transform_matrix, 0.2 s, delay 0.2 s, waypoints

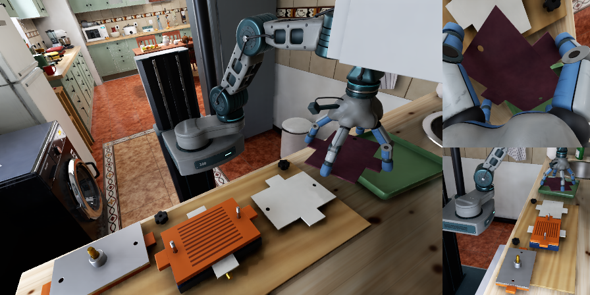R 528 270 119, -1 -1 -100, -30 95 0, 160, tips 0 -112 145, 96 0 154, 0 112 145, -96 0 154. Base. Camera 798 -184 484, -76 31 -58, 45 89 -11
matrix: -0.953 -0.302 -0.006 0.528 -0.302 0.953 -0.006 0.270 0.007 -0.004 -1.000 0.119; gripper: 0.160; thumb: 0.000 -0.112 0.145; index: 0.096 0.000 0.154; middle: 0.000 0.112 0.145; ring: -0.096 0.000 0.154
base: 0.000 0.000 0.000

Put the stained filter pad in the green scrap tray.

matrix: -0.920 -0.391 0.000 0.534 -0.391 0.920 0.000 0.393 0.000 0.000 -1.000 0.112; index: 0.081 0.000 0.159; ring: -0.082 0.000 0.159
base: 0.000 0.000 0.001
